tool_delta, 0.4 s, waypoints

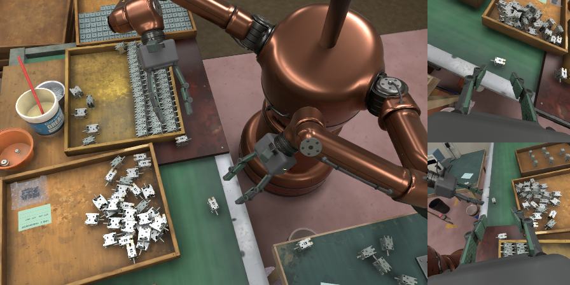R -72 756 566, 29 62 -73, -92 -2 -39, 66. L 103 881 402, -59 76 -27, -41 0 91, 66. Camera 944, 4 85 53, 100 -4 0

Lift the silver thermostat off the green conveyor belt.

R500500500 L502500541501500499488
